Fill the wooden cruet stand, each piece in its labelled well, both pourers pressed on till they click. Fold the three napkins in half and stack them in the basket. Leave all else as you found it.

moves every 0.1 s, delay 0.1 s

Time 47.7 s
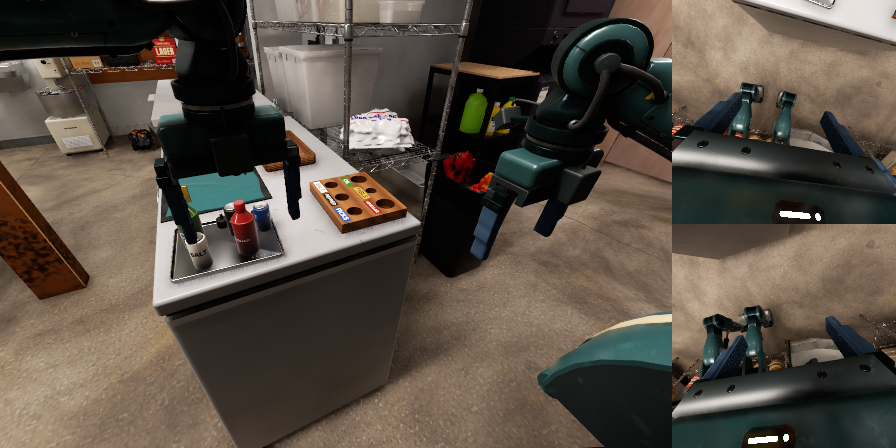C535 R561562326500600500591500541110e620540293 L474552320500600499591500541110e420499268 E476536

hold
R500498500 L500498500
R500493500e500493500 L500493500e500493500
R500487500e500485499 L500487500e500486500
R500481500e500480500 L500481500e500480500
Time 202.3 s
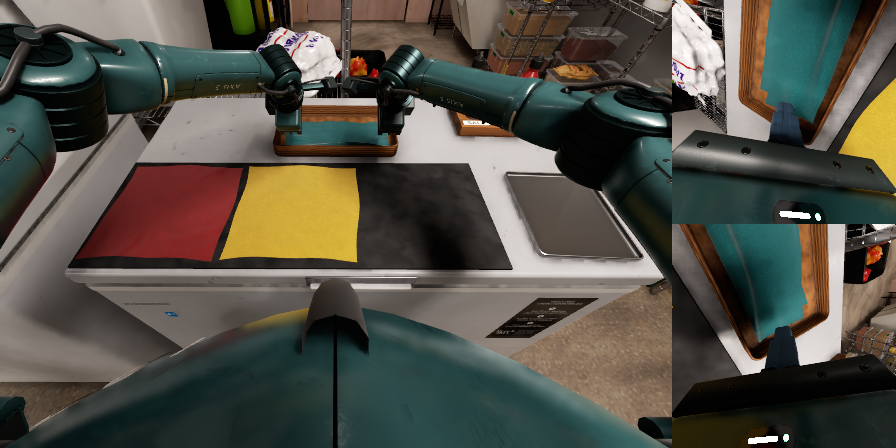C552 R527600404500582557500443582000e572546313 L478601404500582558500558418000e438534313 E500552

R499508512502500500500 L502508512503500500500
R498508512503500500500 L503508512
R499508512503500500500 L502508512502500500500
R499510510 L503510510502500500500
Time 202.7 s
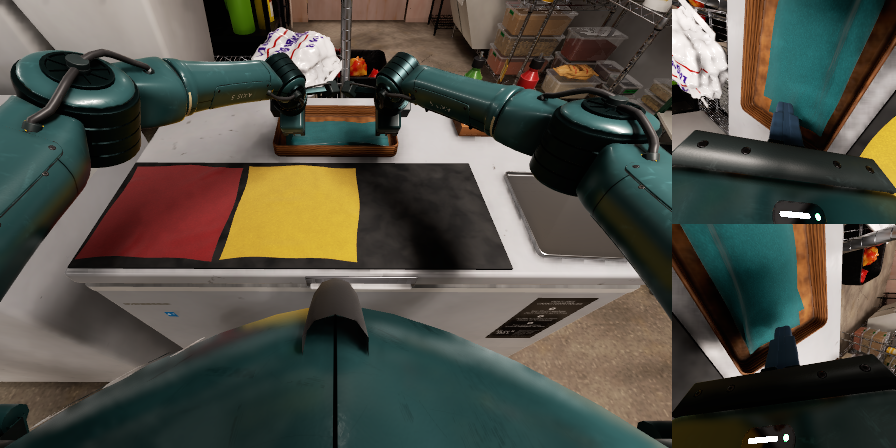C552 R527603409500580560500440580000e566548313 L479605409500580560500560420000e444540313 E500552

R500511508501500500500 L502511508
R499511504 L501511505
R500510502 L500511502
R500508500 L500508501
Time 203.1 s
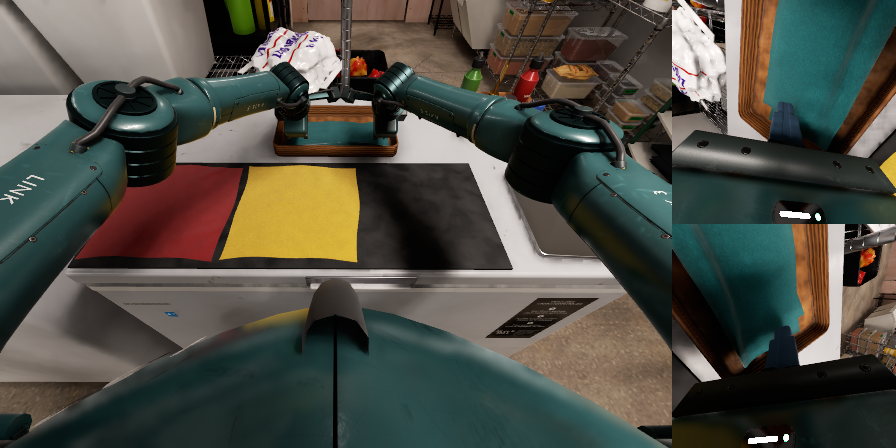C552 R526608412500579561500439579000e561551313 L480609412500579561500561421000e449545313 E500552

R500506500 L500506500
L500503500
R500501500
hold
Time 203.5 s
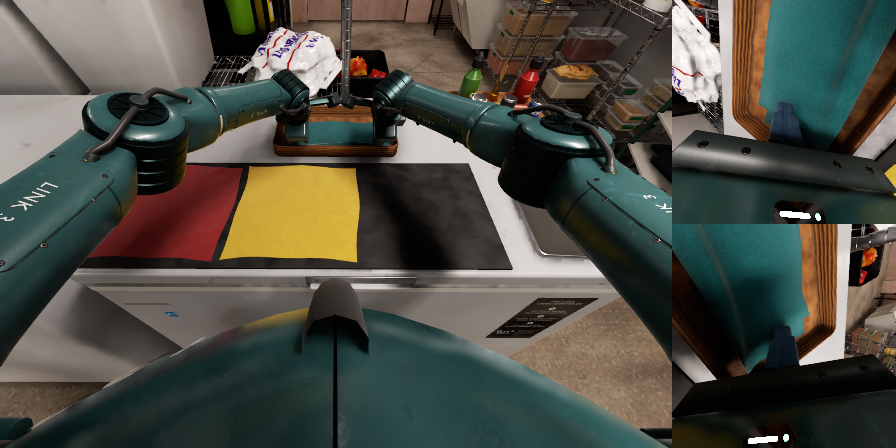C552 R527610412500579561501439579000e560552312 L480611412500579561500561421000e450546313 E500552

hold
R500501500 L500501500
R500502500
L500501500
hold
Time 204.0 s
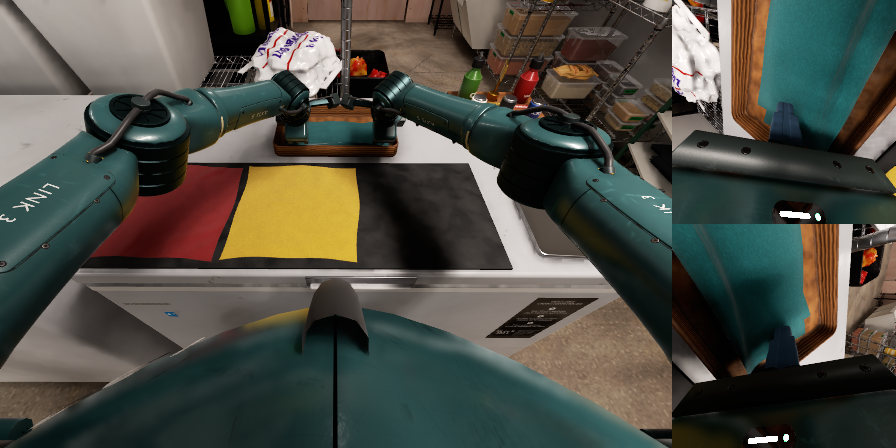C552 R526610412500579561500439579000e560552313 L480612412500579561500561421000e450547313 E500552

hold
R499500501 L499501499
R498500501 L498501498
R497501501 L497500498
R498501502 L497500498
R498501502 L498500498
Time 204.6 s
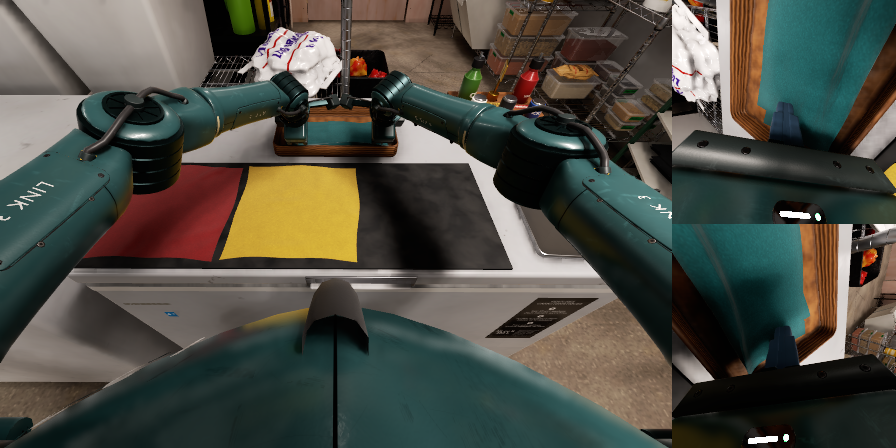C552 R526610412500579561501439579000e558552313 L479612411500579561500561421000e448546313 E500552

R497501501 L498500498
R497501501 L497500498
R498501501 L498500498
R499501501 L499500499
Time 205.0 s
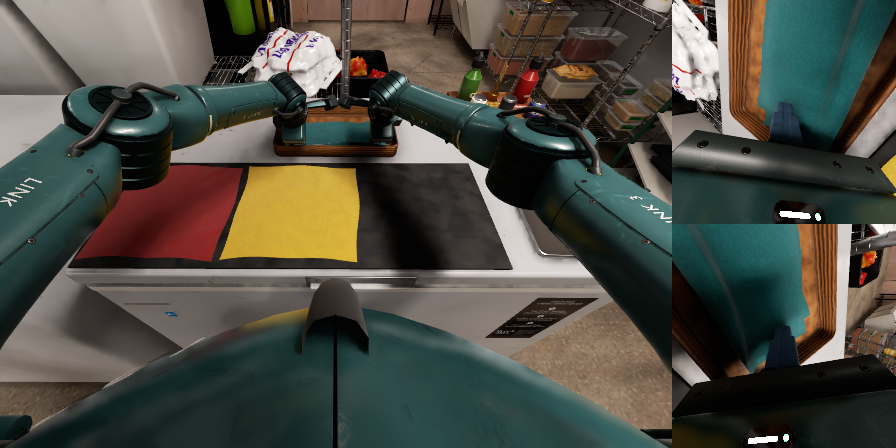C552 R525610413500579561501439579000e556552312 L478612410500579561500561421000e445544313 E500552

hold
hold
hold
R501501498 L501500500
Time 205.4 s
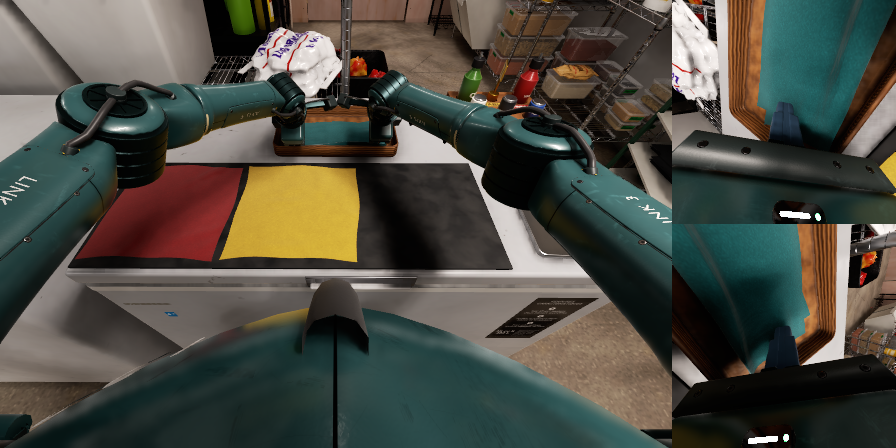C552 R525610413500579561501439579000e556552312 L478612410500579561500561421000e445544313 E500552

R502501497 L502500500
R503501496 L503500499
R503501496 L503500499
R503501496 L502500500
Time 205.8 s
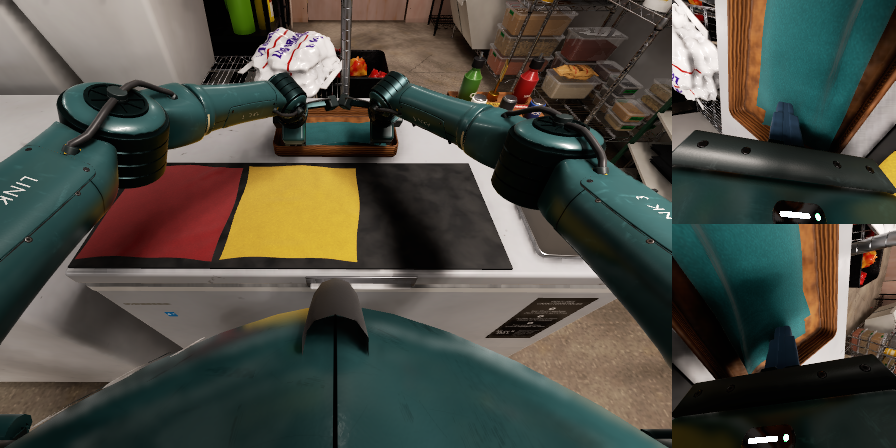C552 R525610412500579561501439579000e560552313 L479612410500579561500561421000e445544313 E500552

R504501496 L502500500
R504501496 L503501499
R504501496
R503501497 L502500500
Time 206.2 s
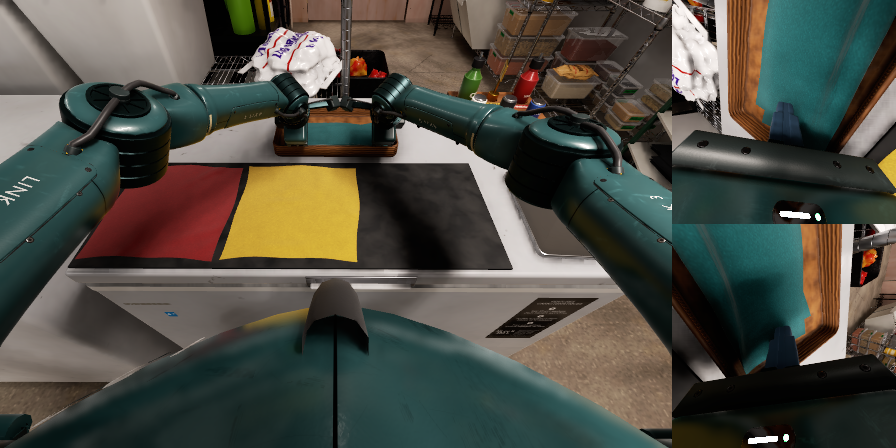C552 R526610410500579561501439579000e564552312 L480612410500579561500561421000e446544313 E500552

hold
hold
hold
R501496500 L499495500
R501490500 L500490500
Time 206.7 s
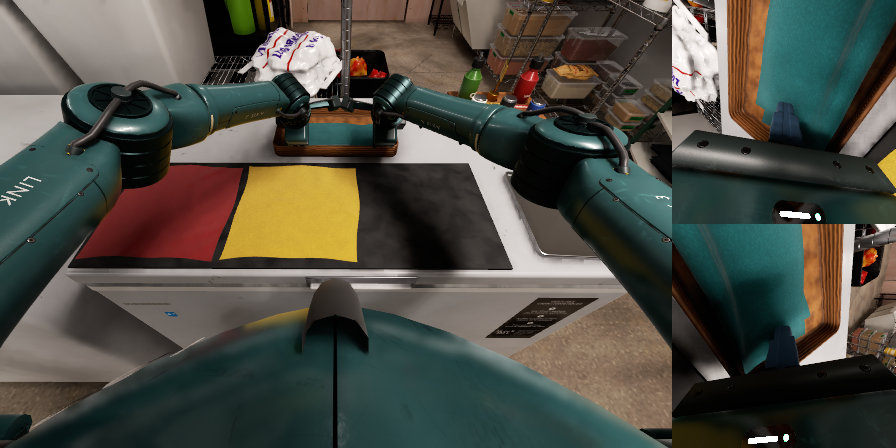C552 R526610409500579561500439579000e564551312 L480612410500579561500561421000e446544313 E500552

R501486501 L500486500
R500487500 L501487500
R500492500 L499492500
hold
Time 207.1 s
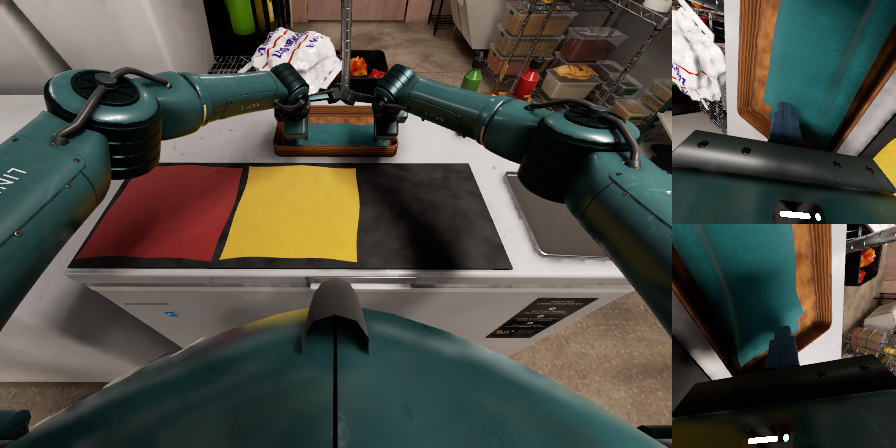C552 R527605409500579561500439579000e566549313 L480606410500579561500561421000e444540313 E500552

hold
hold
B501500500
B507500500
B515500500
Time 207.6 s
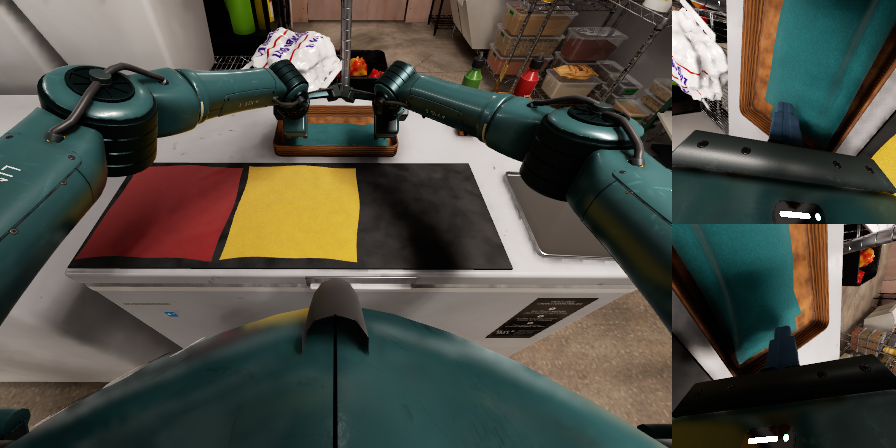C552 R527605410500579561500439579000e566549314 L480606410500579561500561421000e444540314 E500552

B518500500
hold
hold
L501497498
